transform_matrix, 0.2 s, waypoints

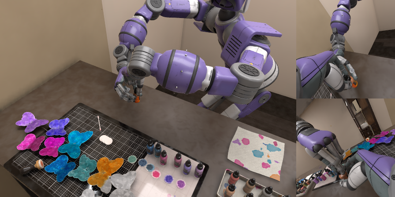R 556 209 103, -50 77 -39, 84 54 0, 18, tips 15 30 124, 24 62 125, 6 64 125, -10 43 56. L 554 211 135, -1 -2 -100, -20 98 -2, 10, tips 16 -29 124, 16 -64 125, 7 -45 62, -10 -43 56. Camera 654 823 659, -17 -71 -68, -97 24 0
right matrix: -0.209 0.839 -0.502 0.556 0.324 0.544 0.774 0.209 0.923 -0.001 -0.385 0.103; gripper: 0.018; thumb: 0.015 0.030 0.124; index: 0.024 0.062 0.125; middle: 0.006 0.064 0.125; ring: -0.010 0.043 0.056
left matrix: -0.980 -0.200 -0.010 0.554 -0.200 0.980 -0.018 0.211 0.013 -0.016 -1.000 0.135; gripper: 0.010; thumb: 0.016 -0.029 0.124; index: 0.016 -0.064 0.125; middle: 0.007 -0.045 0.062; ring: -0.010 -0.043 0.056

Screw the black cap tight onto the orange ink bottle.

right matrix: -0.209 0.839 -0.502 0.556 0.325 0.543 0.774 0.209 0.922 -0.001 -0.386 0.103; gripper: 0.004; thumb: 0.018 0.056 0.114; index: 0.022 0.050 0.121; middle: 0.006 0.052 0.120; ring: -0.010 0.042 0.056
left matrix: -0.796 -0.605 -0.008 0.554 -0.604 0.796 -0.024 0.211 0.021 -0.014 -1.000 0.136; index: 0.015 -0.065 0.125; middle: 0.007 -0.043 0.068; ring: -0.010 -0.042 0.060
